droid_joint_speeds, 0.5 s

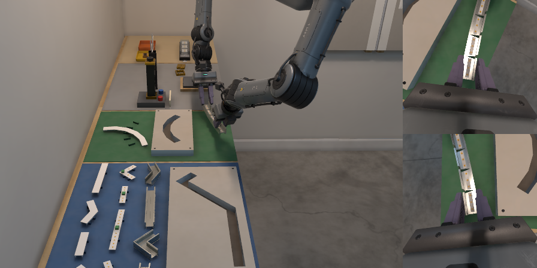R joints 47 69 -125 98 2 13 -155, 205 -304 76, 9 61 -79, 99 -15 0, 26. L joints 30 21 -97 92 -19 -26 -148, 219 -109 77, 1 -61 -79, -100 -1 0, 26. Torso joints 728. Base. Camera 771 1261 845, -29 -83 -48, -95 32 2

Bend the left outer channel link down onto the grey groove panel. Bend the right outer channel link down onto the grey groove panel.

[-0.15, 0.01, 0.18, 0.06, 0.29, -0.30, 0.51, 1.00, 0.02, -0.08, 0.16, -0.14, 0.00, -0.05, 0.19, 1.00, 0.001, 0.000, 0.000, 0.000]
